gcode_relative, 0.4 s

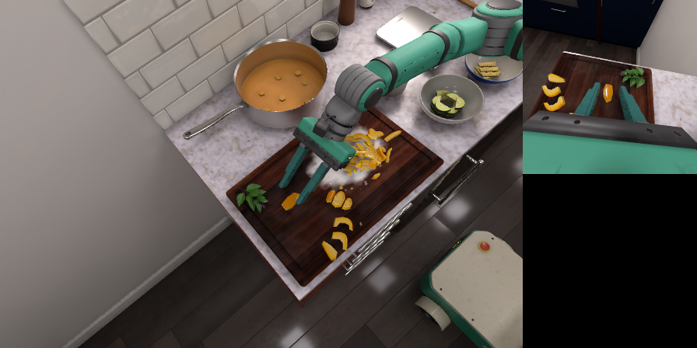R 515 486 69, -3 70 -71, 100 4 0, 47. Camera 264 646 784, 42 -16 -89, -62 -77 -15

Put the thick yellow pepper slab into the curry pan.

G91 G1 X0.5 Y6.5 Z-17.2 A0.0 B0.0 C-0.2 S47.3
